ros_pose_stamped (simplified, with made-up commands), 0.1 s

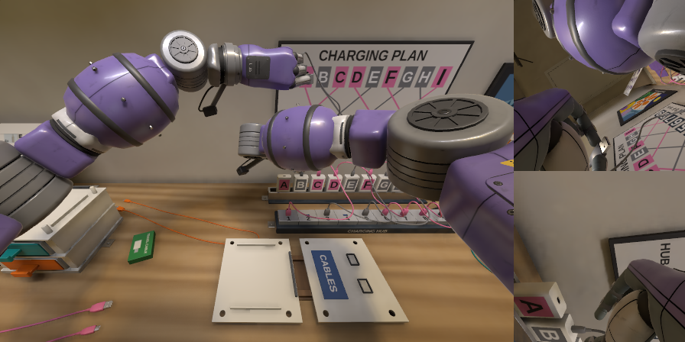R 693 -125 142, 7 -72 -69, 99 0 10, 12, tips 15 28 125, 16 66 126, 6 43 74, -10 40 66. L 640 -86 400, 79 -61 -6, 61 79 -1, 4, tips 17 -33 106, 19 -59 107, 7 -45 63, -10 -43 57. Base. Head 0 33. Camera 200 0 441, 84 0 -54, 0 -100 0
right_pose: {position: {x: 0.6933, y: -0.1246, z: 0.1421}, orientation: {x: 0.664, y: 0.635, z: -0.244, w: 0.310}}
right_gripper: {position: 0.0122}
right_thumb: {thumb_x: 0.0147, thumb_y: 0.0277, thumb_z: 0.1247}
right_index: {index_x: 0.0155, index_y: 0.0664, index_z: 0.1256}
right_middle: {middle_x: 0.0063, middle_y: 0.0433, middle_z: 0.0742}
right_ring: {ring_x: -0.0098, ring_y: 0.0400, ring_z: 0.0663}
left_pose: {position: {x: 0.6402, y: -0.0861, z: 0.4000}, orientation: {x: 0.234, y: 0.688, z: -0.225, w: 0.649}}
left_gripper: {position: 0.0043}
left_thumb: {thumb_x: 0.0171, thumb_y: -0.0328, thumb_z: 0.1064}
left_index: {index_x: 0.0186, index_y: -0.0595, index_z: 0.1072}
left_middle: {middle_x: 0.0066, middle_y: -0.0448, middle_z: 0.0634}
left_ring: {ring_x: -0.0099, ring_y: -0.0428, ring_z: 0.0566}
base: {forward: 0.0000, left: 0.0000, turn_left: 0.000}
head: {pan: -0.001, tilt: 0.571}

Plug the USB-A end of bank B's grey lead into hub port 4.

right_pose: {position: {x: 0.6602, y: -0.1251, z: 0.1569}, orientation: {x: 0.664, y: 0.636, z: -0.242, w: 0.309}}
right_gripper: {position: 0.0123}
right_thumb: {thumb_x: 0.0146, thumb_y: 0.0276, thumb_z: 0.1247}
right_index: {index_x: 0.0149, index_y: 0.0666, index_z: 0.1256}
right_middle: {middle_x: 0.0062, middle_y: 0.0432, middle_z: 0.0742}
right_ring: {ring_x: -0.0098, ring_y: 0.0404, ring_z: 0.0668}
left_pose: {position: {x: 0.6398, y: -0.0861, z: 0.4000}, orientation: {x: 0.234, y: 0.688, z: -0.225, w: 0.650}}
left_gripper: {position: 0.0000}
left_thumb: {thumb_x: 0.0171, thumb_y: -0.0360, thumb_z: 0.1053}
left_index: {index_x: 0.0189, index_y: -0.0554, index_z: 0.1057}
left_middle: {middle_x: 0.0066, middle_y: -0.0448, middle_z: 0.0644}
left_ring: {ring_x: -0.0099, ring_y: -0.0428, ring_z: 0.0571}
